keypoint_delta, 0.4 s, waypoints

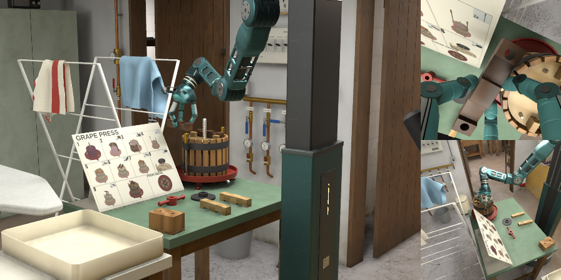R -118 354 2350, -14 99 7, 76 6 64, 34, tips 0 -28 152, 21 12 151, -20 12 151. Base. Camera 621, 0 18 98, 100 0 0

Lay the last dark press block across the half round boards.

R561515571517502505492500489t500510496i499493499m502493499 B500500500
